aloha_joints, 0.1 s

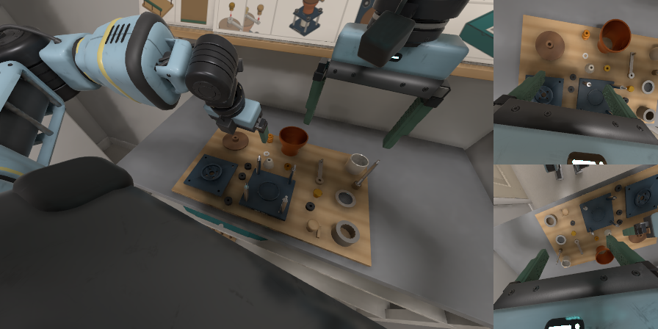R joints 140 13 -89 90 117 -97 79, 432 -3 1167, 0 0 -100, 0 100 0, 110. L joints 124 53 -93 127 74 -84 -104, 479 210 1039, 45 0 -90, 0 -100 1, 110. Torso joints 438. Base. Head 28 51. Camera 164 35 1344, 56 29 -78, 47 -89 0
[2.167, 0.922, -1.616, 2.219, 1.285, -1.460, -1.817, 1.00, 2.445, 0.219, -1.546, 1.566, 2.033, -1.694, 1.383, 1.00, 0.438, 0.000, 0.000, 0.000, 0.484, 0.890]

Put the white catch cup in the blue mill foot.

[2.168, 0.919, -1.616, 2.222, 1.285, -1.463, -1.813, 1.00, 2.446, 0.223, -1.544, 1.573, 2.034, -1.693, 1.386, 1.00, 0.438, 0.013, 0.030, 0.040, 0.484, 0.890]
